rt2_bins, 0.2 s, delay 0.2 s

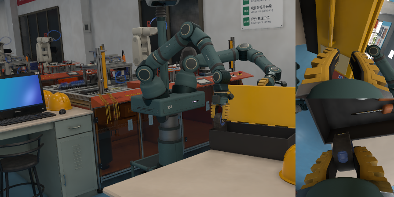R 597 -165 171, 4 -17 -98, 97 23 0, 29. L 613 165 258, 19 -92 -33, 8 -32 94, 24. Camera 1752 -1506 580, -78 61 -17, 62 78 -7

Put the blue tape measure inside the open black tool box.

0 127 138 128 128 128 126 238 128 128 128 128 128 128 192
